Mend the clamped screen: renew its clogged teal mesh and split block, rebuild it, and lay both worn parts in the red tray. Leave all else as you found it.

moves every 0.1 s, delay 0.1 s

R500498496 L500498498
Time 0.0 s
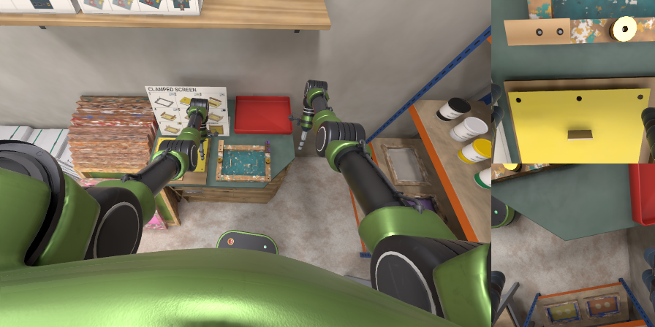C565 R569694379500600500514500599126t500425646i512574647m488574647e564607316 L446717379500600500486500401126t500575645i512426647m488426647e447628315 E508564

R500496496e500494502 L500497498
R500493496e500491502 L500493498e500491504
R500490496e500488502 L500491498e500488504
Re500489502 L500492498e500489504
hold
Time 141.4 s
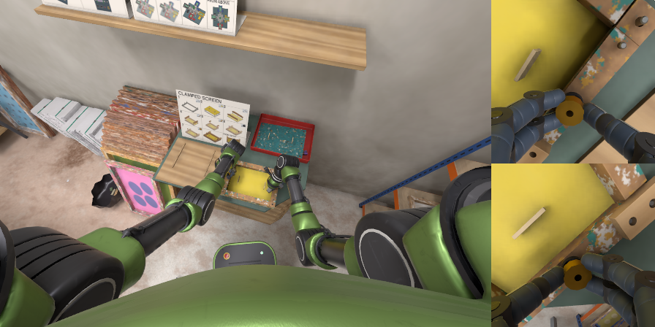C562 R540733337518598509587480545014t500485644i512516646m488516646e553654256 L475733355507600499401507492014t500515645i512484647m488485646e460642282 E495562

R499498501501570501500 L501499500502571501500
R499498501501570501500 L501499500502571501500
R500498501501570501500 L501499500502571500500
R500498501501569501500 L501499500502570500500
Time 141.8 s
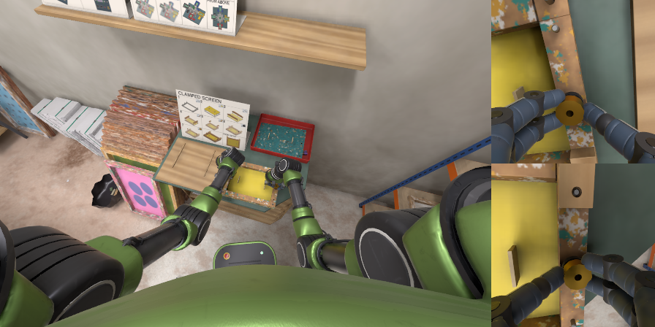C562 R540733338518598493592481465014t500485644i512516646m488516646e553654251 L475733355504600494427507568014t500515645i512484647m488485646e456648270 E495562

R500498501501566500500t500518492i500485494m500483493 L501498500503567499500
R500498500501556500500 L501498501503557499500
R500498500501544500500 L500498501503545499500
R499498500501527500500 L500498502503528499500
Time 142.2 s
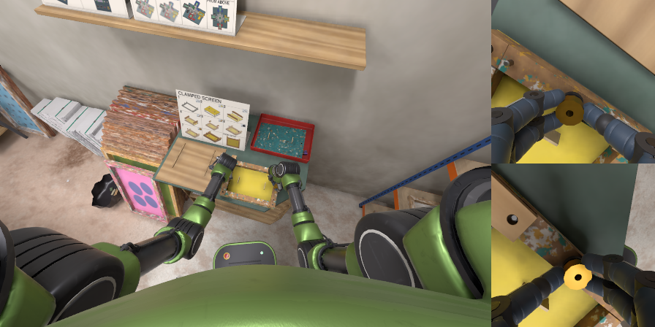C562 R541733338509598483549481415014t500485644i512516646m488516646e553654249 L475733356500600493489507599014t500515645i512484647m488485646e451651263 E495562

Lt500486494i500513495m500509496
Lt500486495m500509497
Lt500485494i500514495
Lt500483493i500516494m500512496
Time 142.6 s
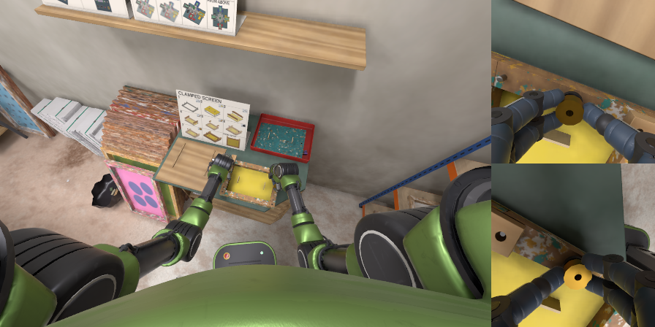C562 R540733338506598483538482409014t500485644i512516646m488516646e554654248 L475733356500600495501505600014t500515645i512483647m488485646e451651262 E495562

Lt500481492i500518493m500514495
Rt500509497i500492498m500491497 L501499499500499500500t500490496i500509497m500507497
R500498498500498499500t500501500i500499500m500499500 L500499499500498500500t500501500i500500501m500499500
R500497498500492499500t500499500i500501500m500501500 L500498499500492500500t500502500i500498500m500498500
R499496498500482499500t500498500i500502500m500502500 L500498499500483500500t500503500i500497500m500497500
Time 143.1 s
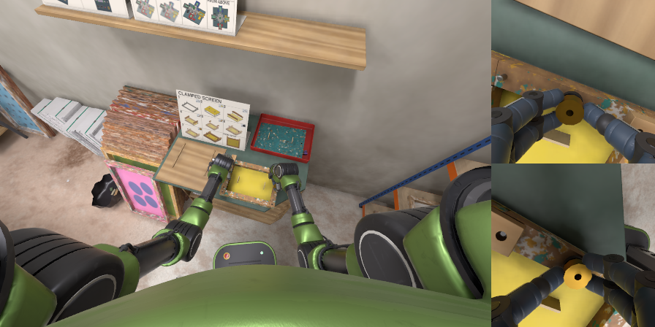C562 R540733338507598484541482410017t500483645i512518647m488518647e554654248 L475733356500600495498505600018t500517645i512482647m488483646e451651262 E495562

R499496498499468499500t500497499i500503499m500504499 L499498499500469500500t500503500i500496500m500496500
R499497497499453499500t500494500i500505500m500506500 L499499498500453500500t500506500i500494500m500494500
R499499497500441500500t500493500i500506500m500506500 L498499498500441500500t500506500
R498500497500434501500i500503500m500503500 L498499498501434501500i500498499
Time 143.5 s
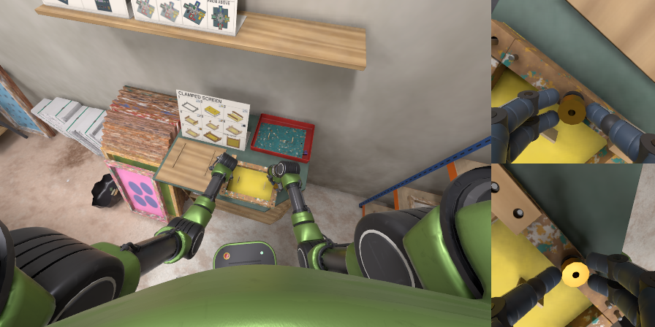C562 R540732338517598490583481447029t500477645i512523646m488523647e553654250 L475732356504600495444507582030t500524645i512476647m488478646e453650266 E495562

R498499497500431501500i500501500 L498499499501431501500t500502500
R498499497500430500500 L498499498500430501500
R499499497500430500500 L498499498500430501500
R499499497500430500500 L499499497499430500500
